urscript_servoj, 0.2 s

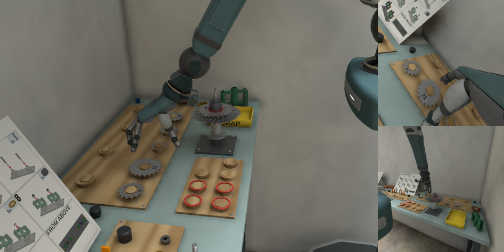R joints -14 43 106 -6 0, 625 156 74, 0 0 -100, 97 24 0, 96, tips 15 -11 123, 24 102 125, 7 104 125. Torso joints 630. Base. Camera 329 951 533, 22 -87 -44, -97 -22 -5
servoj([-0.2430, 0.7556, 1.8511, -0.1089, 0.0000])
rq_move(0)
set_thumb([0.015, -0.011, 0.123])
set_index([0.024, 0.102, 0.125])
set_middle([0.007, 0.104, 0.125])
set_torso([0.630])
set_base([0.000, 0.000, 0.0000])

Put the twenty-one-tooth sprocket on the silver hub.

servoj([-0.2659, 0.8836, 1.7154, -0.1124, 0.0076])
set_thumb([0.015, -0.010, 0.124])
set_index([0.024, 0.104, 0.125])
set_base([0.000, 0.000, 0.0003])
